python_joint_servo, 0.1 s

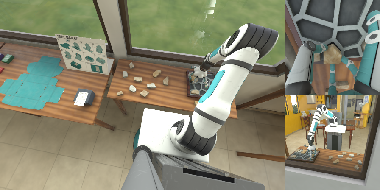R joints 18 52 97 0 32 -141, 583 -168 53, 0 0 -100, -54 84 0, 51, tips 0 -34 146, 110 -36 130, 20 27 146, -20 27 146, -112 -36 129. Torso joints 753. Base. Camera 1 196 894, 38 7 -92, 17 -98 0
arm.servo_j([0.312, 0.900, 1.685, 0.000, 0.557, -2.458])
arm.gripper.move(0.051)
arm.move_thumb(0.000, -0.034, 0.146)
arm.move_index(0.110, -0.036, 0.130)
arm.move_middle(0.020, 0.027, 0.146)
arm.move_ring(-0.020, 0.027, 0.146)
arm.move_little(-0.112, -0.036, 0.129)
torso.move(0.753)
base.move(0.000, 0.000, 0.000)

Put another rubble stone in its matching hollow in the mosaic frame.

arm.servo_j([0.310, 0.907, 1.682, -0.001, 0.553, -2.465])
arm.gripper.move(0.036)
arm.move_thumb(0.000, -0.018, 0.139)
arm.move_index(0.111, -0.036, 0.129)
arm.move_middle(0.011, 0.015, 0.141)
arm.move_ring(-0.010, 0.014, 0.140)
